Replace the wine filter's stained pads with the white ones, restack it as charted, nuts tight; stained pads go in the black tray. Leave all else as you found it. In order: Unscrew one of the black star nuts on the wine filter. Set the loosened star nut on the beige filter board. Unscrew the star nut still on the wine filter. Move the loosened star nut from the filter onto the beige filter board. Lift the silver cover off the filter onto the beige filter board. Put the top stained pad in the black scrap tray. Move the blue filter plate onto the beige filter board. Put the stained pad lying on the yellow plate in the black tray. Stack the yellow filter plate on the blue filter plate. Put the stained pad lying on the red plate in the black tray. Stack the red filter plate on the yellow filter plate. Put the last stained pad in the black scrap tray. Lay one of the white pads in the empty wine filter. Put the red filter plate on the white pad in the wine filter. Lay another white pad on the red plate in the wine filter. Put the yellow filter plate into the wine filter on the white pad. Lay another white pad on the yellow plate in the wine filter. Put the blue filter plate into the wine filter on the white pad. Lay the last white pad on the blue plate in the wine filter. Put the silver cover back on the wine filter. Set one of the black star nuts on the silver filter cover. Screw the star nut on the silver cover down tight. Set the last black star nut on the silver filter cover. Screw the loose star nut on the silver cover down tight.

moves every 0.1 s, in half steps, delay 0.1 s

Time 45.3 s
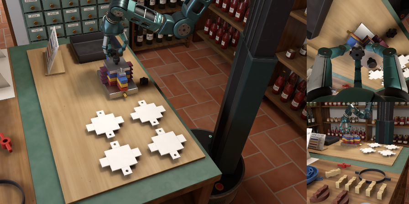C541 R466675538500600500557500418047t500469653i527516652m472516652e538638535

R497502503
hold
hold
R501502499500498500500
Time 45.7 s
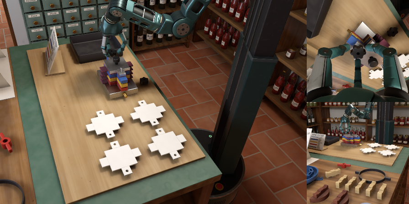C541 R465675538500600500557500418046t500469653i527516652m473516652e537638535

R500506500t500503500i498499500m502499500
R500506500500498500500t500509500i493496500m507496500
Rt500511500i490494500m510494500
Rt500504499i496498499m505497499
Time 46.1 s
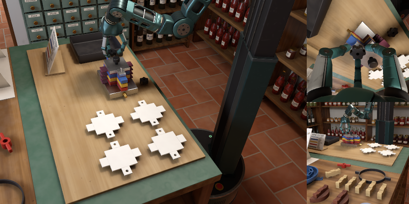C541 R466675537500600500558500418041t500472653i525514652m475515653e537638535

R500500500t500507497i491495496m509495496
Rt500512494i486492492m515492492
Rt500513494i485491492m515491492
R500494500i486492493
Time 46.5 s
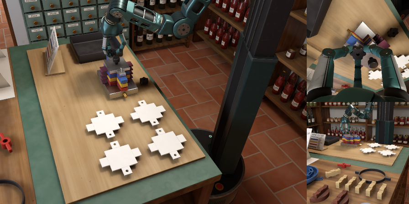C541 R465676537500600500558500418030t500477652i520512651m480512652e537638535

R500486500t500511495
R500476500
R500472500
R500480500
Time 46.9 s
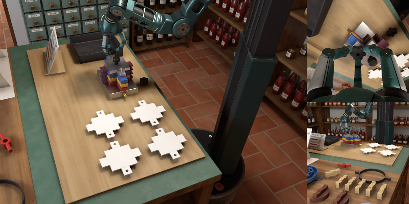C541 R465673537500600500558500418029t500478652i520511651m480511651e537638535

R500492500
R500498500
hold
R500496500
R503480500
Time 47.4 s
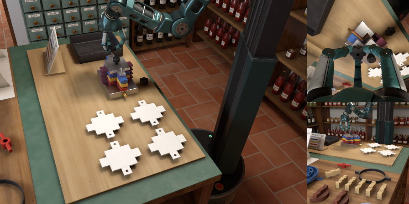C541 R465670537500600500558500418029t500478652i520511651m480511651e536637534

R508462503500496500500
R528460512500488500500
R549472522500482500500
R567504529500476500500
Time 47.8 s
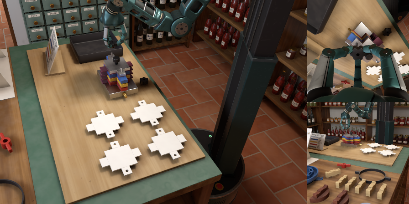C541 R468664538500600500561500421029t500478652i520511651m480511651e536638535

R573536532500474500500
R569560531501476499500
R558574525501480499500
R546586519500482500500
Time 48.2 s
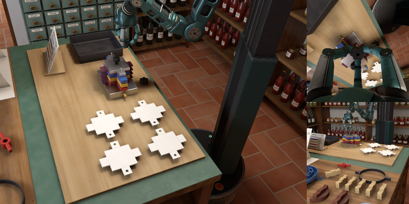C541 R483670545500600500574500433029t500478652i520511651m480511651e553644539

R537590515500486500500
R527592510500490500500
R518590507
R510574504500498500500
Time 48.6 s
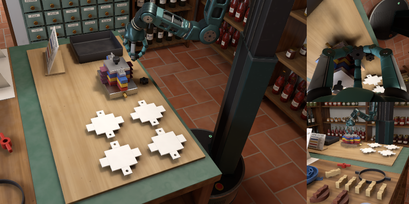C541 R491689548500600501581500441029t500478652i520511651m480511651e569647542

R504552501
R500526500
hold
R500500500i487491494m514491493
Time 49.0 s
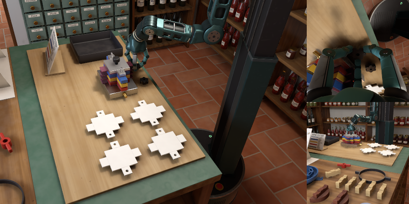C541 R492701549501600500582500442029t500478652i520511651m480511651e572648542

hold
R500502500499498501500t500508497i490493496m510493496
R500514500t500503499i497498499m504498499
R501524501t500499500i501500500m499500500
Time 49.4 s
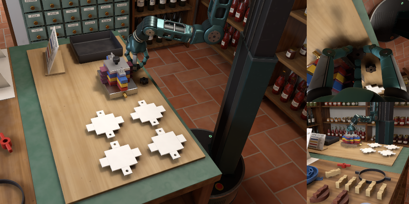C541 R492702549500600500582500443029t500477652i520511651m480512652e572648542

R501518501t500499500
Rt500498500i501501500m499501500
Rt500498500i502501500m498501500
Rt500497500i503502500m497502500
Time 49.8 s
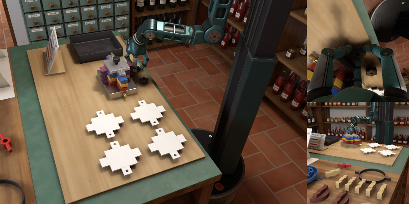C541 R492705549500600500582500443034t500475652i522512652m478513652e573648542

Rt500497500
Rt500497500i502501500m497501500
R500496500i502501500
R500476500t500498500
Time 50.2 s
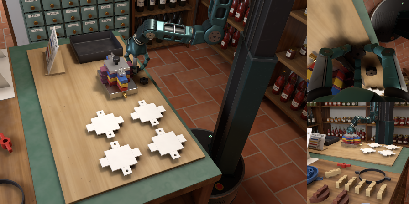C541 R492705549500600500582500443040t500471652i524514652m475514652e573648542

R499450499m499501500
R497426497
R494414491
R488410484
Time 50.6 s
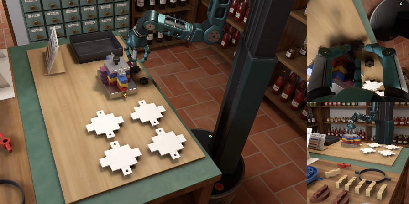C541 R492692549500600500582500443043t500470652i526515652m474515652e572648542

R481410477
R471416467
R464426457
R457436447
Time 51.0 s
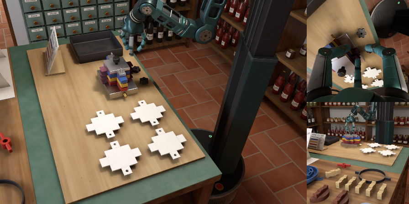C541 R487674543499600500582501443043t500470652i526515652m474515652e562647540

R451448441501502499500
R447466434
R447482434
R458502448
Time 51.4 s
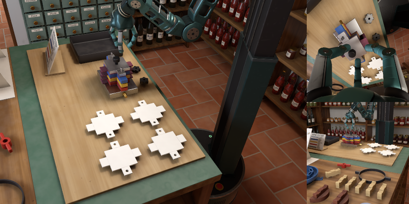C541 R477664529500600501581500442043t500470652i526515652m474515652e547642534

R474516467
R489514486
hold
hold
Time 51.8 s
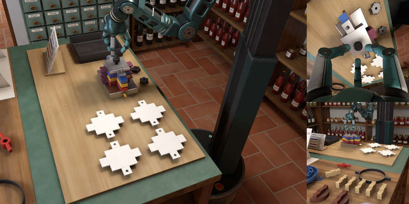C541 R472666523500600501582500442043t500470652i526515652m474515652e541640531

hold
hold
R500518500499502501500
R500538500t500502500i499499500m502499500
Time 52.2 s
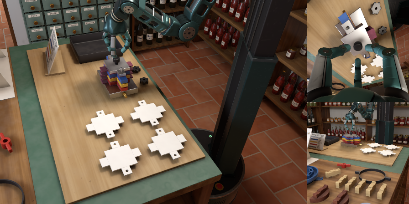C541 R472666523500600500581500442043t500470652i526515652m474515652e541640531

R501544501t500508500i494497500m506496500
R501538501t500511500i491495500m510494500
R500522500t500510500i491495500m509495500
Rt500505498i493496497m508496497
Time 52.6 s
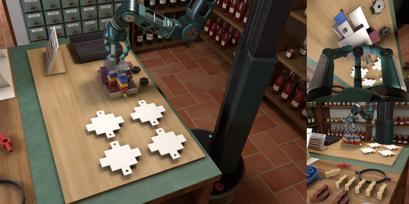C541 R472675523500600500581500441028t500478652i520511652m480511652e545641532

Rt500513493i483490490m517490490
Rt500522487i473484481m528484480
Rt500517491i479488487m522487486
Ri481489489m520488488
Rt500515493
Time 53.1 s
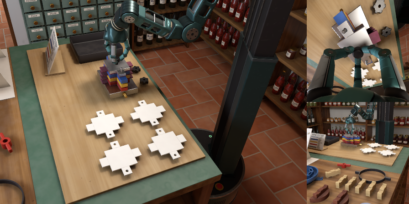C541 R472675523500600500581500441023t500481651i517510651m483510651e545641532

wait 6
R500482500
R500466500
R499450501t500517491i479488487m521487486
R496444501
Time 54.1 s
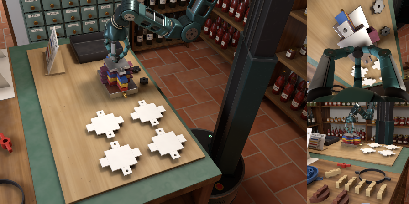C541 R472672523499600500581500441023t500480651i517510651m483510651e544641532

R476446507500496500500t500520490i476486485m524485484
R450460512500494500500t500522488i474484482m527484481
R423488519501490499500t500523487i472484481m528483480
R405514522500488500500m528483480
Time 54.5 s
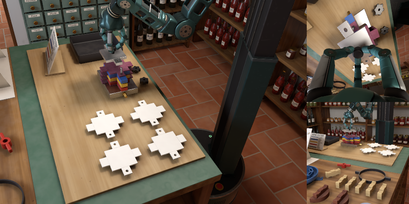C541 R466662525499600500582501443023t500481651i517510651m483510651e536637531

R398530524500488500500m528483480
R401538524499488501500
R405544522500488503500
R412550521500488503500
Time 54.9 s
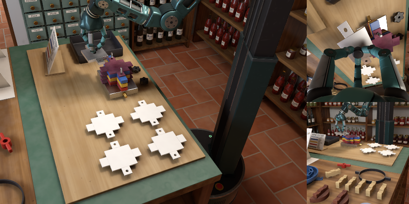C541 R445668530501600500587499451023t500481651i517510651m483510651e523629532

R433548514500492503500
R457542511500496503500
R482524504
hold
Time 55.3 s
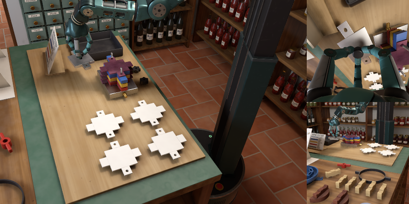C541 R431678533501600500590499456023t500481651i517510651m483510651e512618534

R501498499
hold
hold
hold
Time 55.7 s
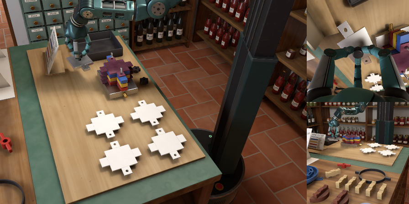C541 R430679533500600500590500456023t500481651i517510651m483510651e511618534

hold
hold
R503498500
hold
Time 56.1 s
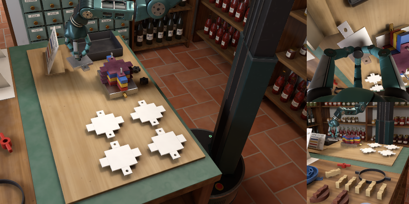C541 R430679533500600500590500456023t500481651i517510651m483510651e512618534

Rm528482480
Ri473483481m528482480
Ri473483481m528482480
R500502500i473483481m528482480
R500514500i473483481m528482480e499516501
R500530500i473483481m528482480e499534501
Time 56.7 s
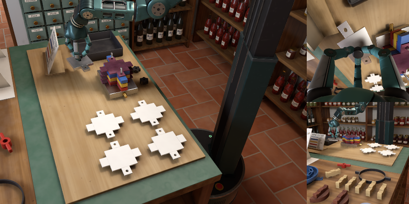C541 R430680533500600500590500456023t500481651i517510651m483510651e512618534

R500544500i473483481m528482480e500544500
R500550500i473483481m528482480e499542501
R500544500i473483481m528482480e500540500
R500538500i473483481m528482480e500540500
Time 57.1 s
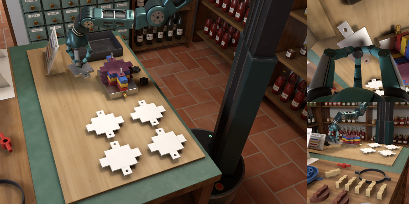C541 R430691533500600500590500456023t500481651i517510651m483510651e511626534

R500532500i473483481m528482480e500542500
R503522500i473483481m528482480e501540501
Ri473483481m528482480
R500498500i473483481m528482480
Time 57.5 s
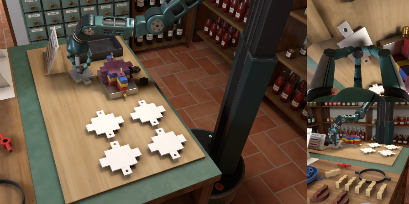C541 R430697533500600500590500456023t500481651i517510651m483510651e512635534

Ri473483481m528482480
Ri473483481m528482480
Ri473483481m528482480
R500504500500498500500t500514493i483489490m518488489
R500518500t500502499i497498499m503498499
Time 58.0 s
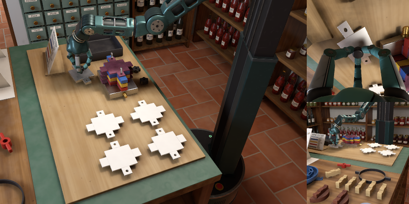C541 R430697533500600500590500456023t500481651i517510651m483510651e512635534

R501522501t500499500i501500500m499500500
Rt500499500i501501500m499501500
Rt500499500i501501500m499501500
R501502499t500498500i501501500m499501500
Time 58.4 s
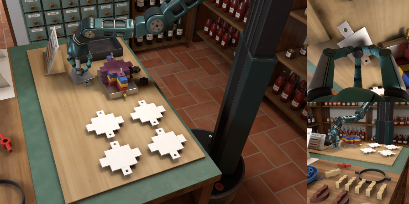C541 R430700533500600500590501457027t500479651i519511652m481511652e511635534

R501502499t500493500i505503500m494503500
Rt500493500i506503500
Rt500494501i505503501
Ri503502501
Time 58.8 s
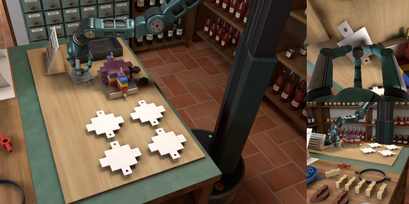C541 R430700533500600500590501457037t500473652i523513652m477514652e511635534

R501490501
R500466500m499501500
R500442500
R500426500
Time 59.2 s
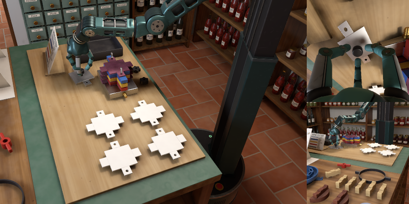C541 R430697533500600500590501457043t500470652i525515652m475515652e512636534

R500418500
R500416500
R500418500
R500420500
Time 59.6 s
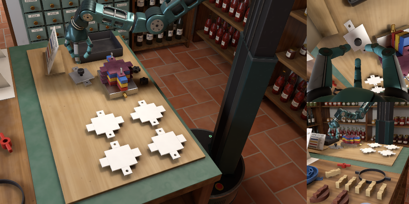C541 R430680533499600500590501457043t500470652i526515652m474515652e511635534

R509430497t500495500i505503500m496502500
R533452493499504499500t500490500i509505500m491505500
R558474488499506499500t500485500i513508500m487507500
R584492483501510499500t500483500i515509500m485509500
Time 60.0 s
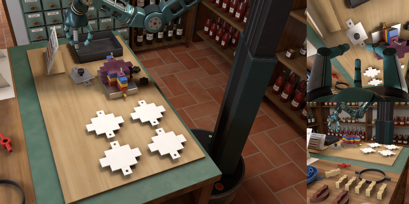C541 R433666533499600500590501456052t500465653i529517653m470517652e510633533

R598502480501512499500t500483500i516509500m484509500
R602512479500512497500t500483500i516509500m484509500
R602518479500512497500t500482500i516509500m484509500
R601522480500512497500t500482500i516509500m484509500
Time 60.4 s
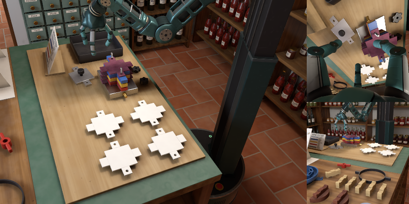C541 R453665529499600500586501449094t500444653i548527653m452528652e522645531

R591524482500510500500t500486500i513507500m487507500
R570526486500508500500
R544522491500506497500
R518512496
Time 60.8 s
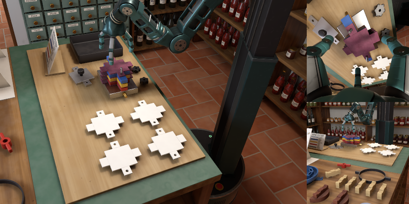C541 R471670525499600500582501443132t500425653i564537653m436537653e536654530

hold
hold
hold
R501516499
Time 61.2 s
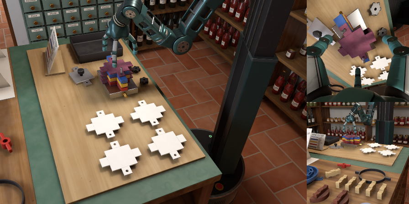C541 R474671524500600500581500442134t500424653i565537653m435538653e537655530

R501532499
R501546499
R500550500
R500544500
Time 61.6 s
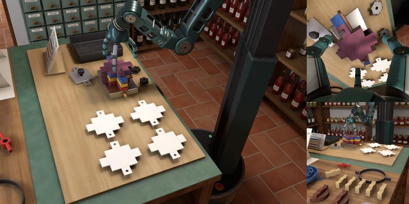C541 R474677524500600500581500442134t500424653i565537653m435538653e540657531

R500532500t500504500i499499500m502499500
R500518500t500509500i494497500m507496500
R500510500t500512500i491495500m510494500
Rt500509500i491495500m510494500
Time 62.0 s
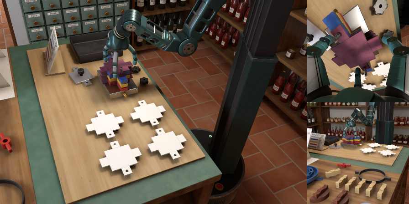C541 R474685524500600500581500442128t500428653i563536653m437536653e544658532

Rt500506500i491495500m510494500
Rt500504500i502501500m504498500
Rt500505500m499501500
Rt500507500i502501500
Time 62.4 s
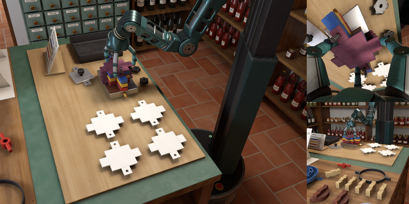C541 R474685524500600500581500442112t500437653i558534653m446531652e544658532

Rt500498500i496498500m504498500
Rt500501500i490494501m510494500
Rt500505500i485491501m515491500
R500496500t500508500
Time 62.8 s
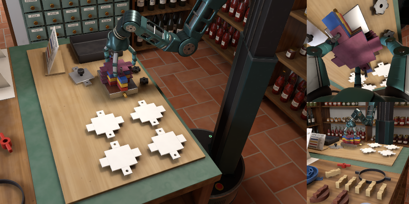C541 R474685524500600500581500442110t500438653i559534653m448530652e544658532

R500482500t500506500i485492501
R500466500
R500450500
R499440504
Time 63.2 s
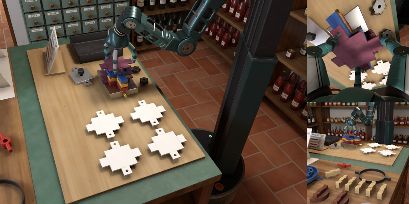C541 R474680524500600500581500442108t500440653i558534653m449529653e542657531

R487446524
R474460548
R461478574
R452492591
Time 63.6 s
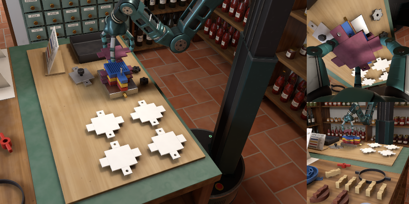C541 R470670531500600500581500442108t500440653i558534653m449529653e535654532

R447502598
R447510598
R449514597
R449518594
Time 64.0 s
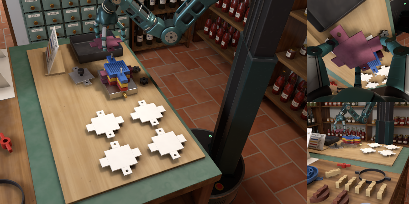C541 R459671552501600500581499442108t500440653i558534653m449529653e528651541

R449524594
R449528594
R450532593
R450538590
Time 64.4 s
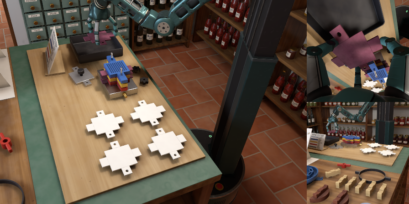C541 R448676573501600500581499442108t500440653i558534653m449529653e522646551

R453548584
R459556576
R471556553
R484548529
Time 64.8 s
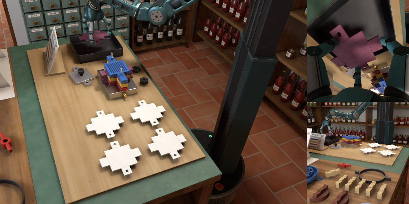C541 R439687590501600500581499442108t500440653i558534653m449529653e516638560

R493530510
hold
hold
hold
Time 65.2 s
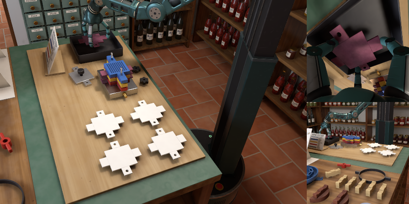C541 R437692593500600500581500442108t500440653i558534653m449529653e514635562

hold
hold
Rm513494500
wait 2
R499514504m513494500
